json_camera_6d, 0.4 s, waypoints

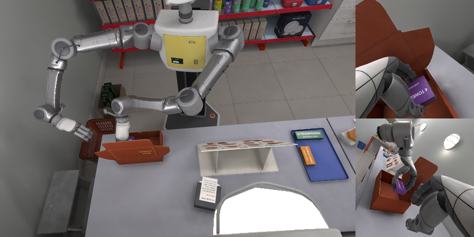R -491 90 1061, 45 61 65, 79 7 -61, 39, tips 14 23 134, 25 78 135, 7 79 135, -11 79 131. L -300 132 1077, -6 52 85, -5 -85 52, 54, tips 12 -13 134, 25 -83 135, 7 -84 135, -11 -84 132. Base. Camera 1886, -7 -52 -85
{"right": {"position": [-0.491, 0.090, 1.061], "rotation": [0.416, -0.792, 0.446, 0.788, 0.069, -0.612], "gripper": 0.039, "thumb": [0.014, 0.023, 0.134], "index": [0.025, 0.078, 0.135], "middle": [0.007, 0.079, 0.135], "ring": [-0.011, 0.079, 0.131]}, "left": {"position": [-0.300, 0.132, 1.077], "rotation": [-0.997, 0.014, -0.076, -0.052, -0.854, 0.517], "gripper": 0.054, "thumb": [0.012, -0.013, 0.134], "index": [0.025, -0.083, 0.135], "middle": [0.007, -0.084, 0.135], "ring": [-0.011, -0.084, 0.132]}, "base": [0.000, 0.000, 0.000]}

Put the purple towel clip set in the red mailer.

{"right": {"position": [-0.490, 0.089, 1.060], "rotation": [0.416, -0.793, 0.446, 0.788, 0.069, -0.612], "gripper": 0.039, "thumb": [0.014, 0.023, 0.134], "index": [0.025, 0.078, 0.135], "middle": [0.007, 0.078, 0.135], "ring": [-0.011, 0.079, 0.131]}, "left": {"position": [-0.296, 0.159, 1.116], "rotation": [-0.997, 0.010, -0.082, -0.051, -0.853, 0.519], "gripper": 0.039, "thumb": [0.010, -0.029, 0.132], "index": [0.025, -0.075, 0.134], "middle": [0.006, -0.080, 0.135], "ring": [-0.011, -0.082, 0.131]}, "base": [0.000, 0.000, 0.000]}
